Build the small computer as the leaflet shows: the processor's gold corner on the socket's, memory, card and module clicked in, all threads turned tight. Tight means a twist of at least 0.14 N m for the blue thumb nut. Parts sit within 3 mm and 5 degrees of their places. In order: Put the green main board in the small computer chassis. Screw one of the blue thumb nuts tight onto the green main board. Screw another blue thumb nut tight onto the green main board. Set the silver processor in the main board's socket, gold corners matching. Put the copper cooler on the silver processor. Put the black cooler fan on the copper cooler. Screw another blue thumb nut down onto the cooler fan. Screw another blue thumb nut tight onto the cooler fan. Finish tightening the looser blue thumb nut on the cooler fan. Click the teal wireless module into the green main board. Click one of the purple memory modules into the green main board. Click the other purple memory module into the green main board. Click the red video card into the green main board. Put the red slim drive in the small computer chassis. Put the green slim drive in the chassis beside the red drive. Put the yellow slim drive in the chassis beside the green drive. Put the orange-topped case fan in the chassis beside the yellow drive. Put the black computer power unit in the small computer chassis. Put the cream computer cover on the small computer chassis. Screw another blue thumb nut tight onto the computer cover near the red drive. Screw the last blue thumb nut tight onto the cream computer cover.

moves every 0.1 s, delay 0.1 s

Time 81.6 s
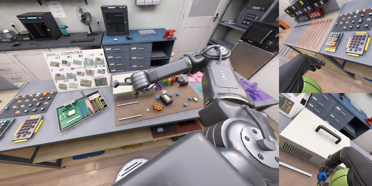C548 R494604340500600500494500600013t515532624i524560626m506559625r489543556l478542551e568543331 L356584244500600500589500455096t515512623i521394624m504394625r487393622l472396602e382578168 E472548

B504538483
B504542481
B504546480
B505550479
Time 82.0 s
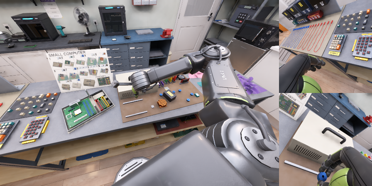C548 R494604340500600500494500600013t515532624i524560626m506559625r489543556l478542551e567543331 L356584244500600500589500455096t515512623i521394624m504394625r487393622l472396602e380578169 E472548

B505552478
B505556476
B505557475
B506559474
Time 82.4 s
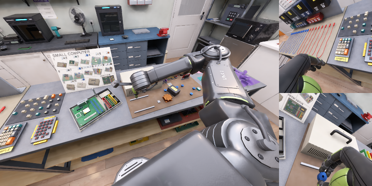C548 R494604340500600500494500600013t515532624i524560626m506559625r489543556l478542551e567543331 L356584244500600500589500455096t515512623i521394624m504394625r487393622l472396602e380578169 E472548

B506561474
B507563473
B507563473
B506563473
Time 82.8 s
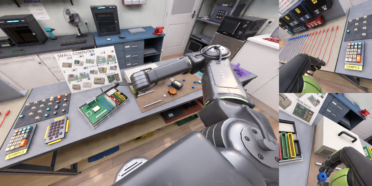C548 R494604340500600500494500600013t515532624i524560626m506559625r489543556l478542551e567543331 L356584244500600500589500455096t515512623i521394624m504394625r487393622l472396602e380578169 E472548

B506564472
B506562473
B506561474
B506559474
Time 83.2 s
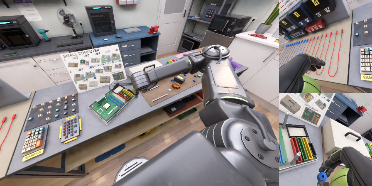C548 R494604340500600500494500600013t515532624i524560626m506559625r489543556l478542551e567543331 L356584244501600500589499455096t515512623i521394624m504394625r487393622l472396602e381578169 E472548

B506558474
B506556476
B506554477
B505551478
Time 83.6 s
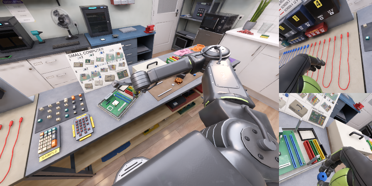C548 R494604340500600500494500600013t515532624i524560626m506559625r489543556l478542551e568543331 L356584244500600500589500455096t515512623i521394624m504394625r487393622l472396602e381578169 E472548

B504548479
B504545481
B504540483
B503536484
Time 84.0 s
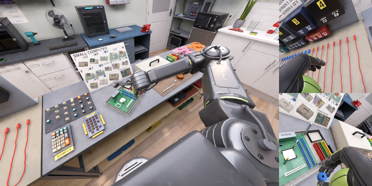C548 R494604340500600500494500600013t515532624i524560626m506559625r489543556l478542551e569543332 L356584244501600500589499455096t515512623i521394624m504394625r487393622l472396602e382578169 E472548

B502531486
B502527488
R502499499500500500500 B502523490
B502517493
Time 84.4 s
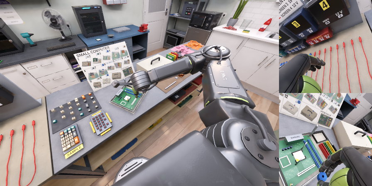C548 R494604340500600500495500600013t515532624i524560626m506559625r489543556l478542551e569543332 L356584244500600500589500455096t515512623i521394624m504394625r487393622l472396602e383578169 E472548

B501512495
Rt502516495i498489496 B501507497
hold
hold
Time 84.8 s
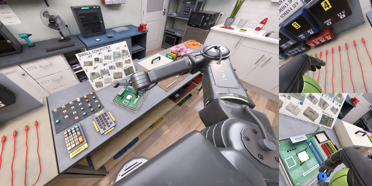C548 R495604340500600500494500600013t515532624i524560626m506559625r489543556l478542551e570543333 L357584244501600500589499455096t515512623i521394624m504394625r487393622l472396602e385578169 E472548

hold
hold
R500499499
hold
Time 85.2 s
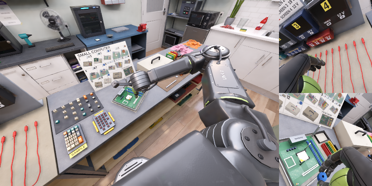C548 R494604340500600500494500600013t515531624i524560626m506559625r489543556l478542551e569543333 L356584244500600500589500455096t515512623i521394624m504394625r487393622l472396602e384578169 E472548

hold
hold
R498513498500495500500
R493528495500489500500
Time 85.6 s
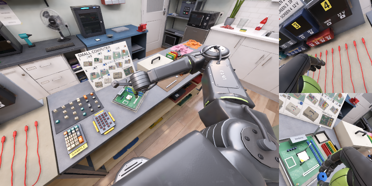C548 R494604340500600500493500600013t515531624i524560626m506559625r489543556l478542551e569544333 L356584244501600500589500455096t515512623i521394624m504394625r487393622l472396602e384578169 E472548

R491537494500487500500
R491539495500487501500
R495533496500491501500
R499523497
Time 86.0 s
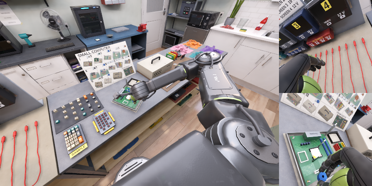C548 R490621338500600500475501597013t515531624i524560626m506559625r489543556l478542551e567552334 L356584244500600500589500455096t515512623i521394624m504394625r487393622l472396602e384578169 E472548

R501511499
R502503499
hold
hold
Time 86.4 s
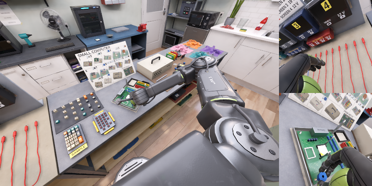C548 R490625338500600500474500596013t515531624i524560626m506559625r489543556l478542551e567554334 L356584244500600500589500455096t515512623i521394624m504394625r487393622l472396602e384578169 E472548

R501503500
R501508500
R501508500
R501506500
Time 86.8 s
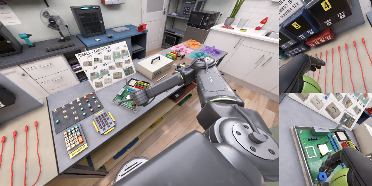C548 R490628338500600500474500597013t515531624i524560626m506559625r489543556l478542551e566555334 L356584244501600500589500455096t515512623i521394624m504394625r487393622l472396602e384578169 E472548

R502505500
R502504499
R501502499
hold
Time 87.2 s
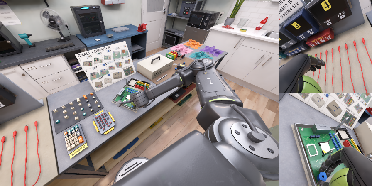C548 R490630338500600500474500597013t515531624i524560626m506559625r489543556l478542551e566556334 L356584244500600500589500455096t515512623i521394624m504394625r487393622l472396602e384578169 E472548

hold
R501500500499513500500
R501500500499528500500
R501500500500540500500e464510506
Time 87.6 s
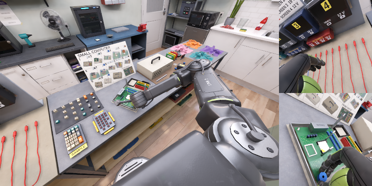C548 R490630338500600499494501600013t514531624i524559625m506558625r489543556l478542551e561558335 L356584244500600500589500455096t515512623i521394624m504394625r487393622l472396602e384578169 E472548

R501500499500548500500
R501500499500552499500t504517495m500495498e453500504
R501500499500553499500e451484503
R501500499500553499500e456476501
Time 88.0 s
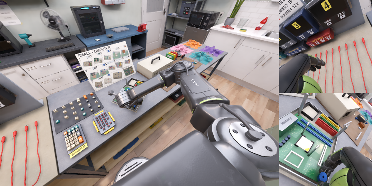C548 R490630338500600500565500576013t514531624i524559625m506559625r489543556l478542551e542558337 L356584244500600500589500455096t515512623i521394624m504394625r487393622l472396602e384578169 E472548

R501500499500552500500e464473499
R500499500500553500500e471481497
R500499500500554500500
R500500500500553501500t505517495e495507499
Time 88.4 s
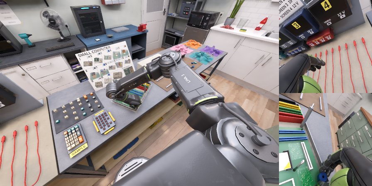C548 R490631338501600501600499506013t514531624i524559625m507559625r489543556l478542551e531552336 L356585244500600500589500455096t515512623i521394624m504394625r487393622l472396602e385578169 E472548

R501500500500553501500e498500500
R500499501500553501500
R500499501500553501500
R501500501500553501500
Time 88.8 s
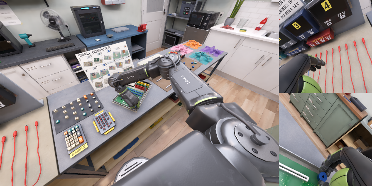C548 R490631337501600501574500433013t515531624i524560626m507559625r489543556l478542551e533553336 L356585244500600500589500455096t515512623i521394624m504394625r487393622l472396602e385578169 E472548

R501500502500553501500
R501499502500554501500
R501499502500553501500
R502500502500553501500
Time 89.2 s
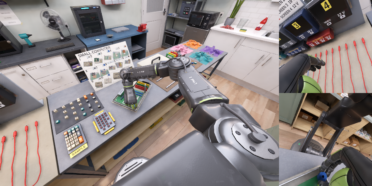C548 R489631337502600500503500400013t515531624i524560626m507559625r489543556l478542551e548556337 L356585244501600500589500455096t515512623i521394624m504394625r487393622l472396602e384578169 E472548

R502500502500553501500
R502499502500553501500
R502499502501552501500
R502499501501547501500
